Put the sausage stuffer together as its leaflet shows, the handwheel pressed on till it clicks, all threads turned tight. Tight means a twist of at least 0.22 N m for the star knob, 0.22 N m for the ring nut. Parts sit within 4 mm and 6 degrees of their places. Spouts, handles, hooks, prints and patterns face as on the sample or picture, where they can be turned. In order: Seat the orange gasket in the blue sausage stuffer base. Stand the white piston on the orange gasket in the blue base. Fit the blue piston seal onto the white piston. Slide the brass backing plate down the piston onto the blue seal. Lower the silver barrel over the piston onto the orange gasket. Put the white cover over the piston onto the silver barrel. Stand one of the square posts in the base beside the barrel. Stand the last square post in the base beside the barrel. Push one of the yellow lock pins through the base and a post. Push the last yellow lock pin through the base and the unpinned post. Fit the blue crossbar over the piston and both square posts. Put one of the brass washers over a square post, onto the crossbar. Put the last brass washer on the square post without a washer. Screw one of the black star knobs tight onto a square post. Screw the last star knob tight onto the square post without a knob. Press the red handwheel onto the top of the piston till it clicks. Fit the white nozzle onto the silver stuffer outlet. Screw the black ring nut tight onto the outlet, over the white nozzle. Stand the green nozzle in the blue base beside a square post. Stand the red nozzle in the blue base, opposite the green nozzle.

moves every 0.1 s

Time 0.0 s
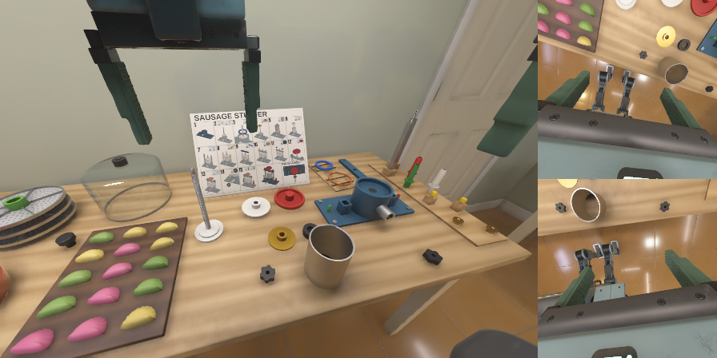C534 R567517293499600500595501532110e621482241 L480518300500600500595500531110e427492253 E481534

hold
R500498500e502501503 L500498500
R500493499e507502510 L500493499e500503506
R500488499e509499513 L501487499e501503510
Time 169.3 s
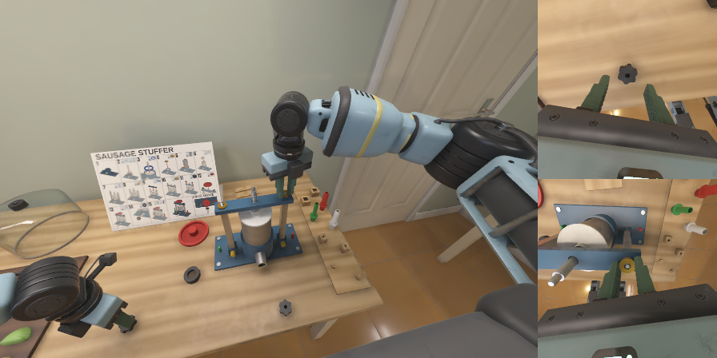C540 R511585336502600500589499546022e583538312 L409635277501600500598499480054e360546228 E488540

R500505500
R500505500
R500505500
R500505500
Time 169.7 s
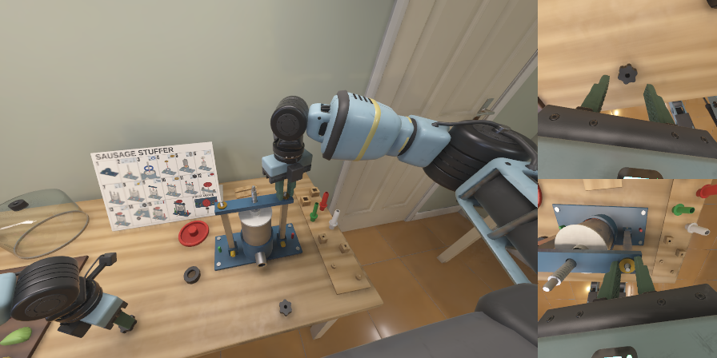C540 R511587336501600500589499546022e583539312 L409635277501600500598499480054e360546228 E488540

R500505500
R500500500
hold
hold
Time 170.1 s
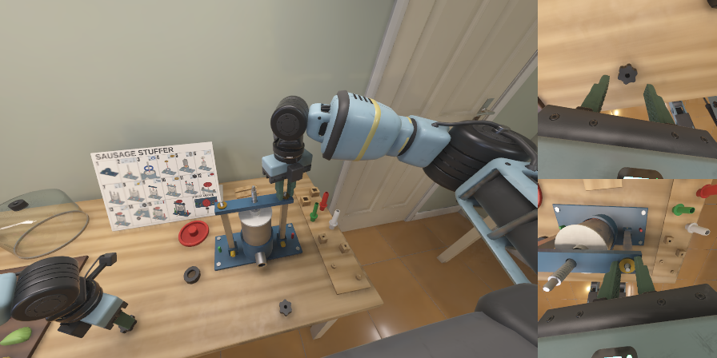C540 R511587336501600500589499546022e583539312 L409635277501600500598499480054e360546228 E488540

hold
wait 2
R500500500500500500516
hold
hold
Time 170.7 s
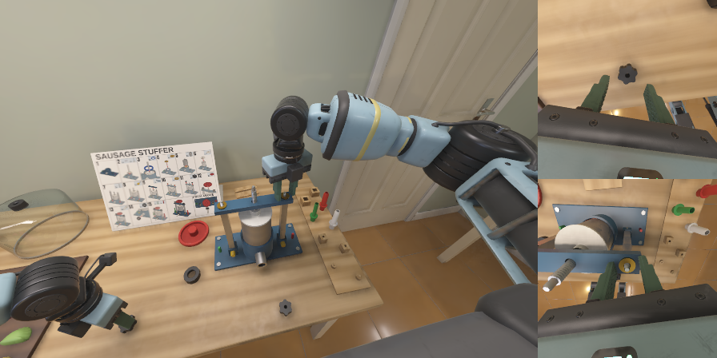C540 R511587336501600500589499546038e583539312 L409635277501600500598499480054e360546228 E488540

hold
hold
hold
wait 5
R500494500 L500508500500499500500
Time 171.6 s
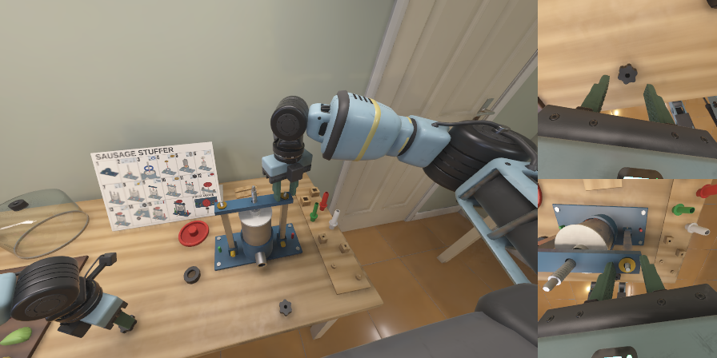C540 R511587336501600500589499546038e583539312 L409635277501600500598499480054e360546228 E488540

R501487499 L500516501
R507483495500501500500 L499522501500499500500
R515484490500503500516 L499525500
R527490482500505500500 L500521499
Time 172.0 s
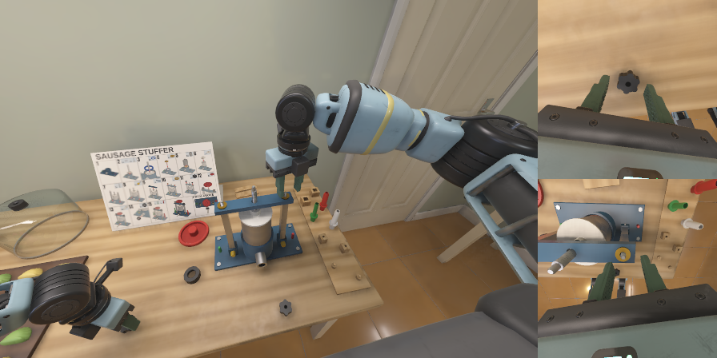C540 R514581334502600500590499544048e587536311 L409644278501600500598499481054e361550231 E488540

R536500476499507500500 L501513500
R537513476499507500500 L501506500
R530524480500506500500
R522536485500506500500e525514488
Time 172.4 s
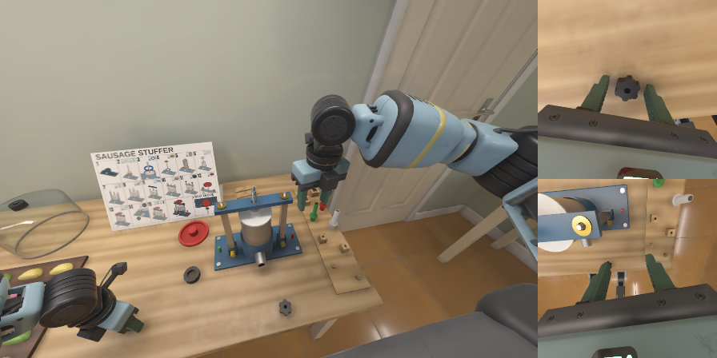C540 R528585324501600500594499535054e602539305 L409648278501600500598499481054e362551232 E488540

R516544489499505500500e519517490
R513545491499505500500e514519492
R511539493500504500500
R507528495
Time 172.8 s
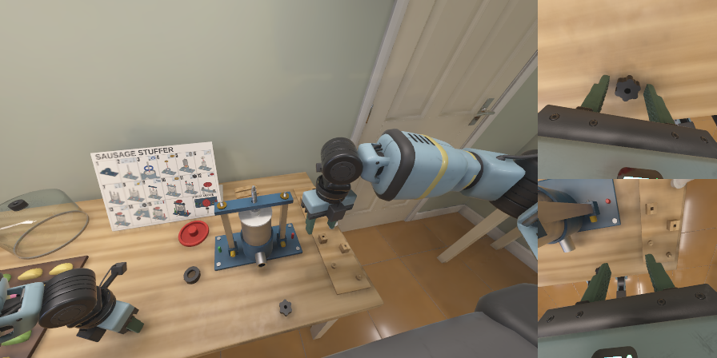C540 R535604320501600499596499528054e609547301 L409648278501600500598499481054e362551232 E488540

R504517497500501500500
R502508498
hold
hold
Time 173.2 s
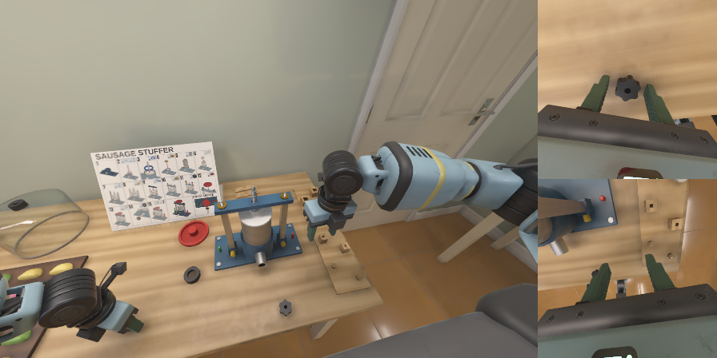C540 R536608319501600499596499527054e610549300 L409647278501600500598499481054e362551232 E488540

hold
L500500500500500500469
hold
hold
hold
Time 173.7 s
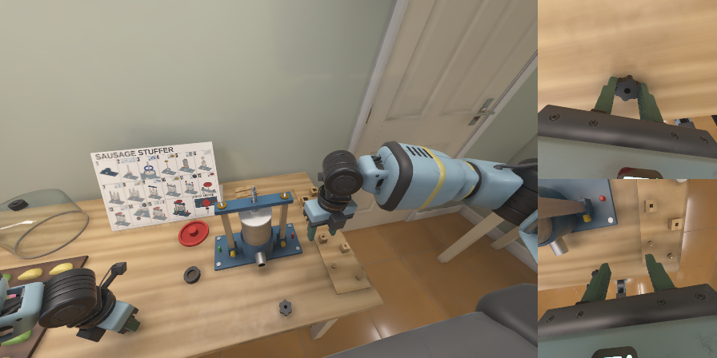C540 R536608319501600499596499527054e610549300 L409647278501600500598499481032e362551232 E488540

hold
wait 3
L500494500
L500485500500499500500
L501472501500498500500
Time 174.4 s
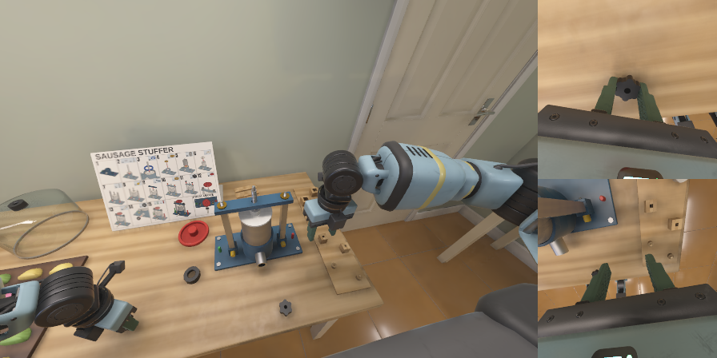C540 R536608319501600499596499527054e610549300 L409644278501600500598499482032e361550231 E488540

L503462503500496500500
L508453507500489500500
L513447510499483500500
L515444512499481500500e503479508
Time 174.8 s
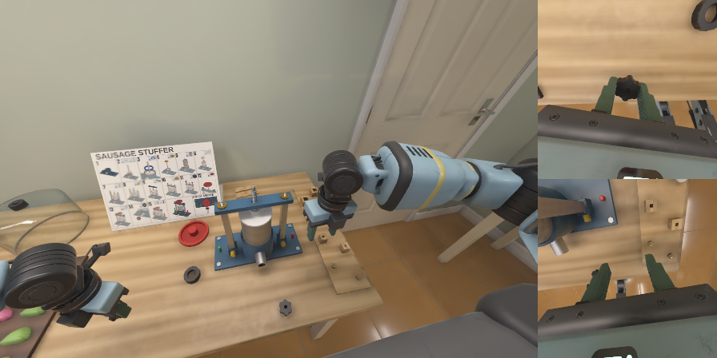C540 R536608319501600499596499527054e610549300 L412625280501600500600499497032e360544228 E488540

L516445512500481500500e504477510
L515444513500481500500e506477512
R500500500 L515445512499481500500e506477512
L515444512500481500500e508477513
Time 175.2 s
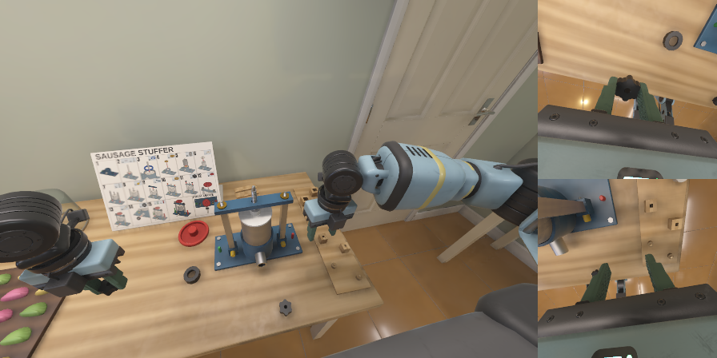C540 R536608319501600499596499527054e610549300 L418600286500600500597500526032e363534233 E488540

L515446512500481500500e509476514
L517448514500480500500e512474515
L519452516500480500500e516472519
L524463519500478500500
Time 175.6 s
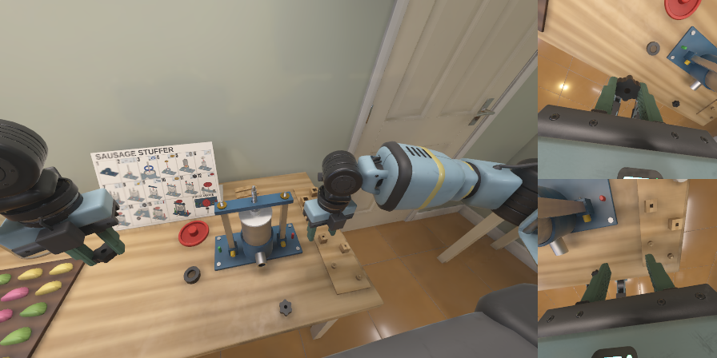C540 R536609319501600499596499527054e610549300 L426578291500600499585500553032e368523240 E488540

L530470524500476500500
L536484529500474500500
L540491533501473500500e535484537
L543499535501472499500e539487537
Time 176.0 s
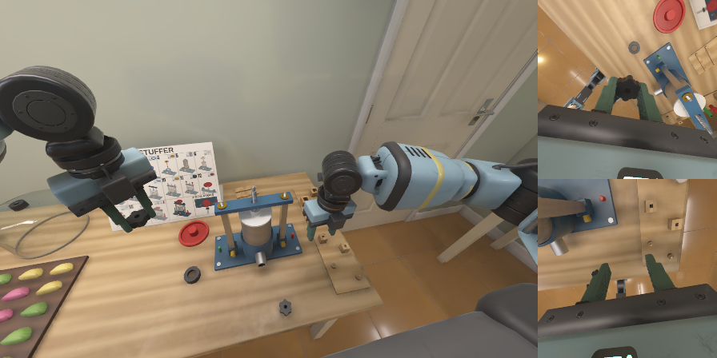C540 R536609319501600499596499527054e610549300 L441569303500600499558501581032e381514255 E488540

L544504536501471499500e542489535
L544509535500471500500
L543512535501471500500
L540516533501473500500
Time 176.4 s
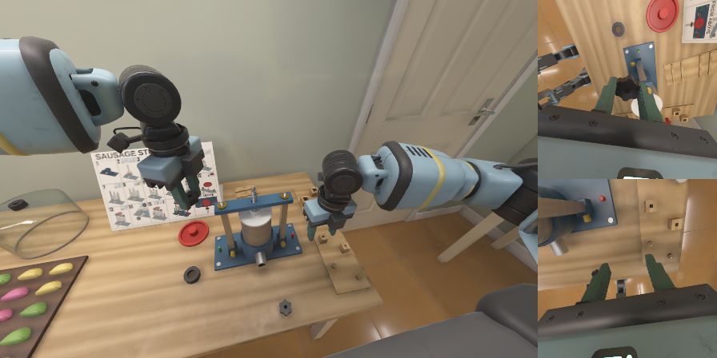C540 R536608319501600499596499527054e610549300 L460572319500600499518501598032e400512270 E488540

L535518529501476500500
L522517518501485500500
L508515507501494499500
L500509501
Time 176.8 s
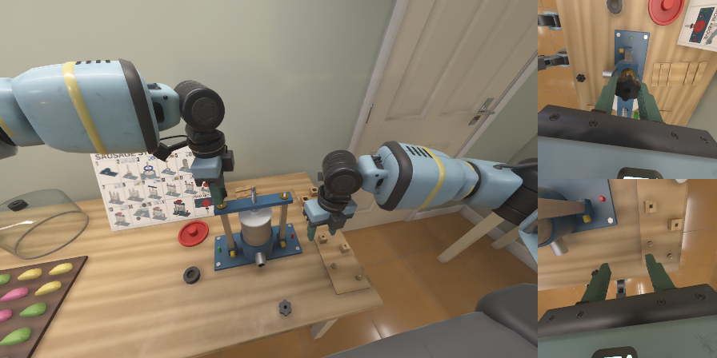C540 R536608319501600499596499527054e610549300 L470579327500600500495500600032e411515277 E488540

L498503500500500500500
hold
hold
L500501500
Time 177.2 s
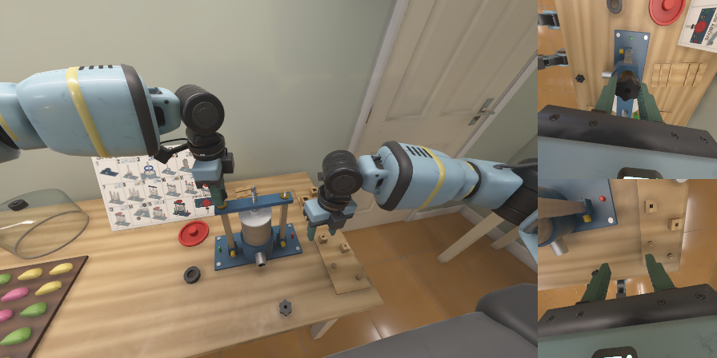C540 R536608319501600499596499527054e610549300 L470579327500600500494500600032e411516277 E488540

L500502500
L500504500
L500504501
L500505501e502500501
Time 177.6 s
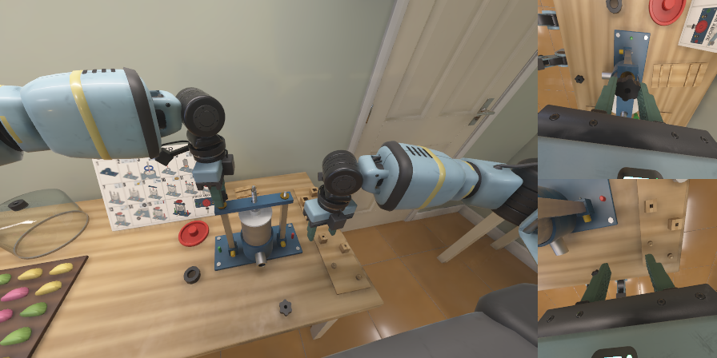C540 R536608319501600499596499527054e610549300 L470581327500600500495500600032e411516278 E488540

L500505500e501499500
L500504500
L500504500
L500505500
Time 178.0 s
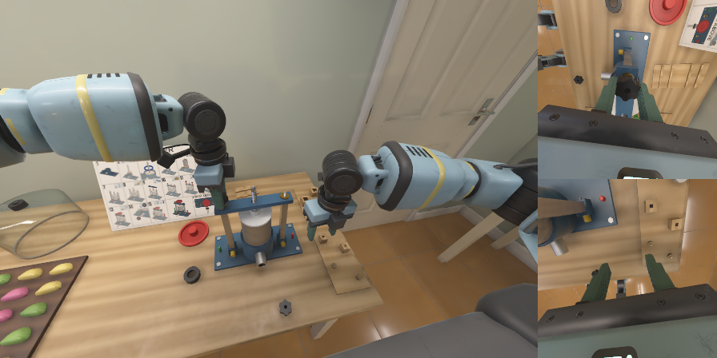C540 R536608319501600499596499527054e610549300 L470583327500600500495500600032e412517278 E488540

L500505500
L500500500
hold
hold
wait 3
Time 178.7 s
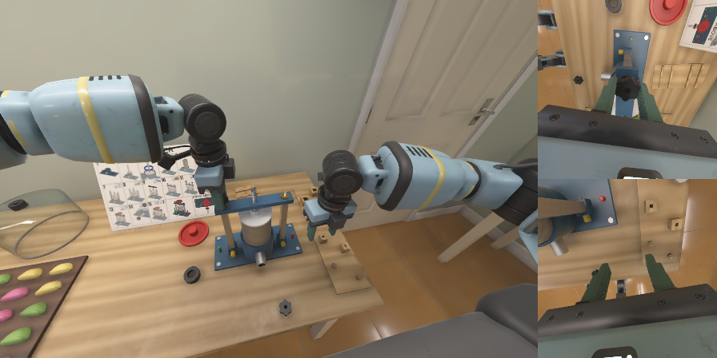C540 R536608319501600499596499527054e610549300 L470583327500600500495500600032e412517278 E488540

L500500500500523500500
L500501500500547500500
L500501500500556500500e497509502
L500501500500557500500
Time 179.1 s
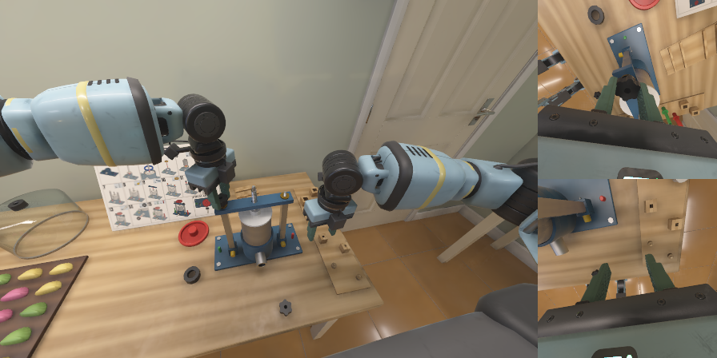C540 R536608319501600499596499527054e610549300 L470583327501600500548500588032e410520279 E488540

L500501500500557500500
L500501500500557500500e499507502
L500501500500556500500
L500501500500556500500
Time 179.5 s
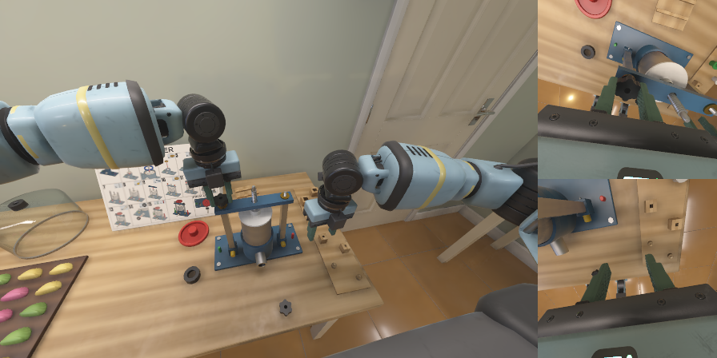C540 R536608319501600499596499527054e610549300 L470583327501600500598499522032e409523279 E488540

L500501500500557500500e498507501
L500501500500557500500
L500500500500557500500
L500500500500557500500e499507501
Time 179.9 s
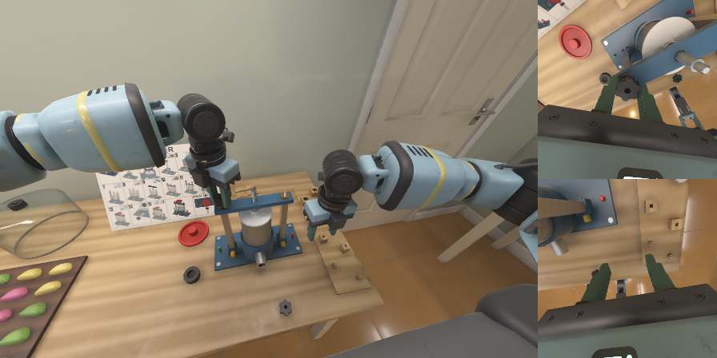C540 R536608319501600499596499527054e610549300 L470583327500600499580499440032e409527280 E488540

L500500500500557500500
L500500501500557500500e500505501
L500500501500557500500
L500500500501556500500e498504500
